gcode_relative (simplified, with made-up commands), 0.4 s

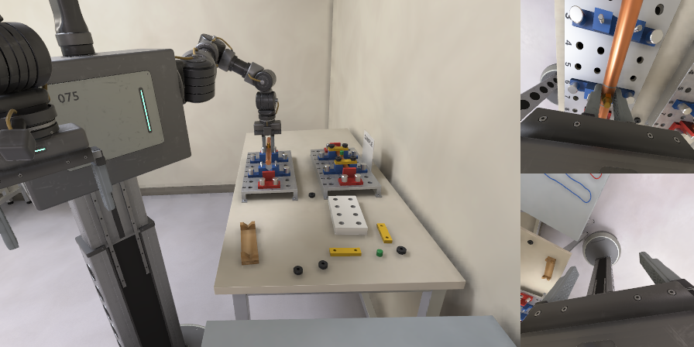R 350 -163 390, 0 0 -100, -2 -100 0, 110. L -52 648 142, 0 0 -100, 73 69 0, 21. Camera 802 -205 611, -66 61 -43, 70 71 -6

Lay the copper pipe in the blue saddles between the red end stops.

T1 G91 G1 X5.0 Y8.5 Z0.1 A0.0 B0.0 C1.5 S110.0
T2 G91 G1 X-17.1 Y-1.6 Z0.2 A0.0 B0.0 C1.6 S0.0
